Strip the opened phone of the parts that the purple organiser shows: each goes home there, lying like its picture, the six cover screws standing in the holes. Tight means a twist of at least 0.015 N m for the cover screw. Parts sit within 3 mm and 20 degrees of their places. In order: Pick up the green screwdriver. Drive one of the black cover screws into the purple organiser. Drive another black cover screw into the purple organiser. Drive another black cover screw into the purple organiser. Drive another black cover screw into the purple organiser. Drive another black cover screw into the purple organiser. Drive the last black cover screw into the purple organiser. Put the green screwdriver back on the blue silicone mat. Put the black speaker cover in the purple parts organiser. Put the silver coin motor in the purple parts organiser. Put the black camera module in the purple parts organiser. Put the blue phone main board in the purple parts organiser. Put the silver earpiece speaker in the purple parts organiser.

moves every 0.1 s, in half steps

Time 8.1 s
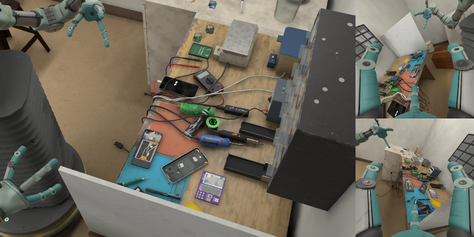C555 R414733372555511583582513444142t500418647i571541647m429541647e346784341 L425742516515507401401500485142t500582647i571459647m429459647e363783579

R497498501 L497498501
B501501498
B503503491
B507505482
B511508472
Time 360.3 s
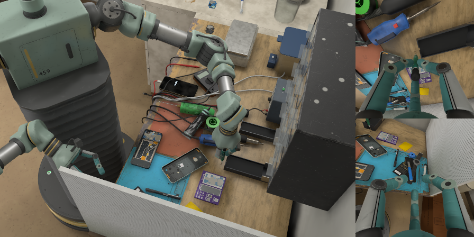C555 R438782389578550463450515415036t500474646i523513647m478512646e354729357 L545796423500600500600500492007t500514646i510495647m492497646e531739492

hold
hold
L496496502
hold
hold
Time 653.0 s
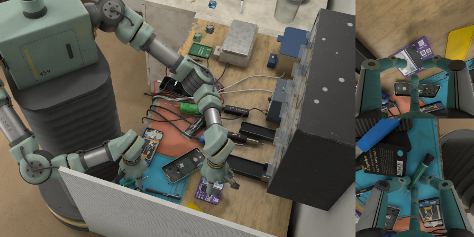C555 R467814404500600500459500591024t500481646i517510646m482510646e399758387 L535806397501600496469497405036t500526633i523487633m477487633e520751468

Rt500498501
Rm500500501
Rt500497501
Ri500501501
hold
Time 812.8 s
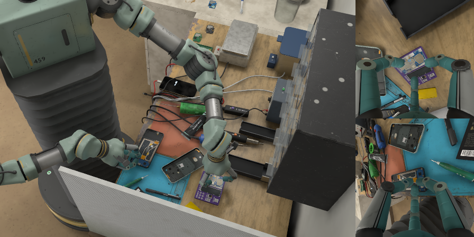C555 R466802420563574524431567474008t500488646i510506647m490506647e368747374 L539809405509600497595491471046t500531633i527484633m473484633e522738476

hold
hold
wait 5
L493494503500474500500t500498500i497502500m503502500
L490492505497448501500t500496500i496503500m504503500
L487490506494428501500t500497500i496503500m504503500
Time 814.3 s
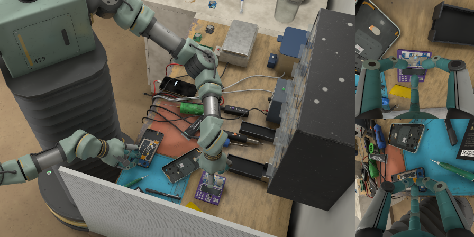C555 R466802420563574524431567474008t500488646i510506647m490506647e368747374 L536807406510599499592491539032t500524632i521488632m479488632e522738477

L486498507493422500500
L486502510493422500500
L485506509494424498500
L486512510496428499500
L488518507497448501500
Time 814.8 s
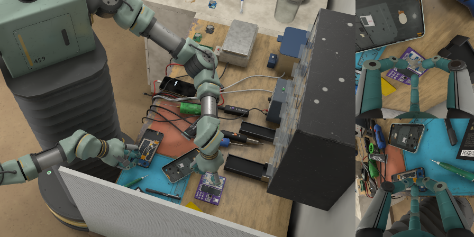C555 R466802420563574524431567474008t500488646i510506647m490506647e368747374 L534809408511599500557494582033t500525633i521488633m479488633e522740478

L492524505
L493524503
L496520502
L497514501
L497508501
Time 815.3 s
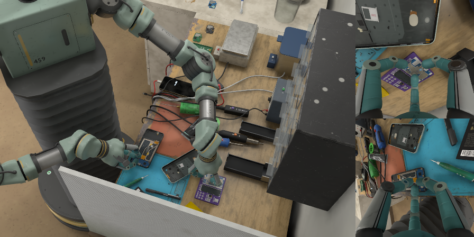C555 R466802420563574524431567474008t500488646i510506647m490506647e368747374 L533814409510600501546495588033t500525633i521488633m479488633e520742478

L497504501
hold
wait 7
L497498501
hold
L500500500
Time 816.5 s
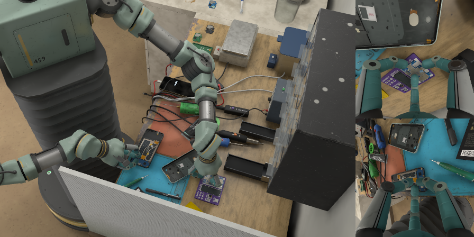C555 R466802420563574524431567474008t500488646i510506647m490506647e368747374 L533815409510600501547495588033t500525633i521488633m479488633e520743477

hold
L503498499
L503496499
L503496499
L503496499
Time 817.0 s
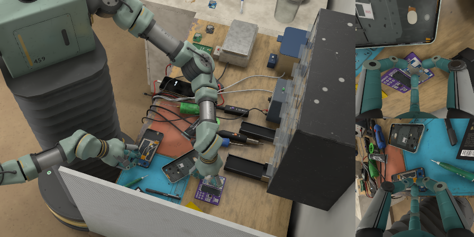C555 R466802420563574524431567474008t500488646i510506647m490506647e368747374 L534815408510600501547495588033t500525633i521488633m479488633e519743477

hold
hold
hold
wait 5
R503500514 L496492502t500497500i497502500m503502500
R510500525 L496488502t500495500i496502500m504502500
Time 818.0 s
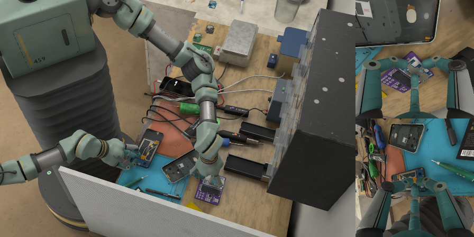C555 R466802420563574524431567474008t500488646i510506647m490506647e368747374 L534815408510600501547495588032t500524633i521488633m479488633e519742477

R515502536 L494480501i495502500m504503500
R517502537 L496470502t500496500i495502500m504503500
R517504537 L495448504t500497500i496503500m504502500
R515502539 L491430511500498500500t500497500i496503500m504502500
R517502537 L463436538502496501500t500496500
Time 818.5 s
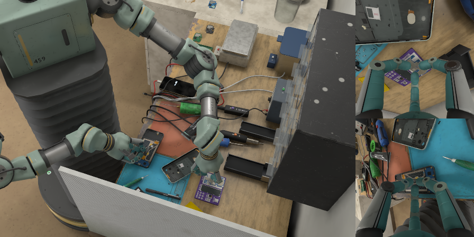C555 R470804428563574524431567474008t500488646i510506647m490506647e373751378 L533808409510599500546495588018t500518633i515492633m485492633e522739478

R515502539 L434456569503492502500t500498498i496502497m504502497
R515504536 L409480596507490504500t500498500i499500500m501500500
R513506535e521520526 L400490607508488505500
R510510525 L397496612508486505500i501499501
R505516518 L395498611508486505500
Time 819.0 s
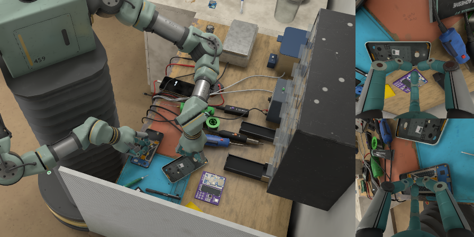C555 R474805434563574524431567474008t500488646i510506647m490506647e378755383 L519803424508600504541493591014t500515633i512493632m487492632e527736493

R502520508 L396498609508488505500
R499520504 L395500606508488505500e500502552
R499518502 L396506594e493512543
R497518501 L398516584504494505500e485524533
R497516501 L404526567502496504500
